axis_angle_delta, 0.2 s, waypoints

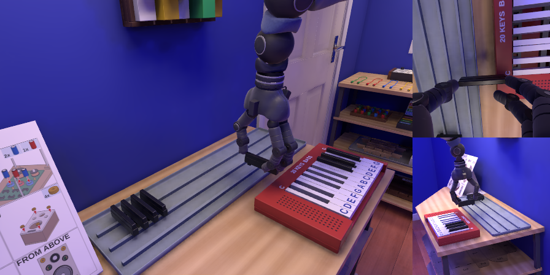R 775 -131 108, 6 0 -100, -99 8 -6, 75, tips 0 -54 177, 15 53 178, -15 35 177. Base. Camera 442 356 438, 66 -61 -43, -69 -72 -3

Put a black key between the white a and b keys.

position: -3.2 -4.4 0.0; rotation: -0.40 0.83 0.39 0.7; gripper: 5.8; thumb: 0.0 1.7 -0.2; index: 0.0 -2.3 -0.3; middle: 0.0 -0.4 -0.1
